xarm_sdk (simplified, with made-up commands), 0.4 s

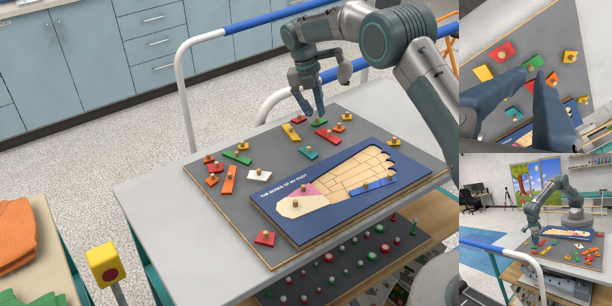R 687 -148 864, -17 -16 -97, -71 -66 23, 17. Base. Camera -133 571 1508, 73 -36 -58, -51 -85 -11
arm.set_servo_cartesian([687.1, -147.7, 863.9, 166.6, -0.3, -47.1])
arm.set_gripper_position(159)
base.move(0.0, 0.0, 0.0)

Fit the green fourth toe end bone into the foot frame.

arm.set_servo_cartesian([691.9, -154.2, 838.3, 166.6, -0.3, -47.1])
base.move(0.1, -0.1, 0.0)
